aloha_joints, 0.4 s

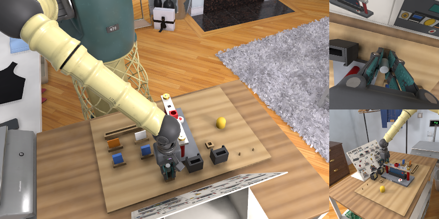R joints 117 17 31 88 -51 -48 60, 828 -130 61, -1 0 -100, -32 -95 0, 16. Torso joints 655. Base. Camera 1250 -379 894, -59 35 -73, 55 83 -4
[2.035, 0.290, 0.549, 1.529, -0.896, -0.831, 1.047, 0.14, 0.655, 0.000, 0.000, 0.000]

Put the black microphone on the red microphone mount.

[2.080, 0.295, 0.553, 1.545, -0.873, -0.860, 1.038, 0.00, 0.655, 0.000, 0.000, 0.000]
